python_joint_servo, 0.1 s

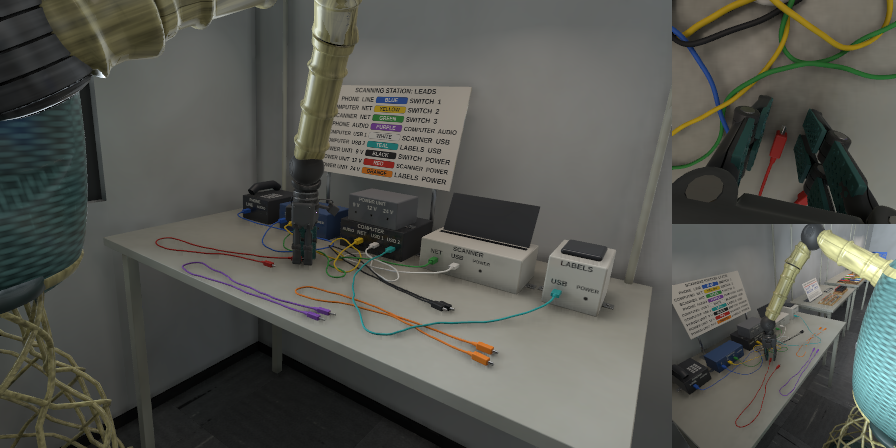R joints 117 6 25 104 -60 -29 120, 692 -53 799, 0 1 -100, -85 -53 -1, 36. Torso joints 683. Base. Camera -68 -806 1188, 73 62 -27, 66 -75 4
arm.servo_j([2.045, 0.112, 0.441, 1.815, -1.040, -0.511, 2.099])
arm.gripper.move(0.036)
torso.move(0.683)
base.move(0.000, 0.000, 0.000)

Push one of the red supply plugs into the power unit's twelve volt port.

arm.servo_j([2.051, 0.114, 0.443, 1.819, -1.036, -0.514, 2.097])
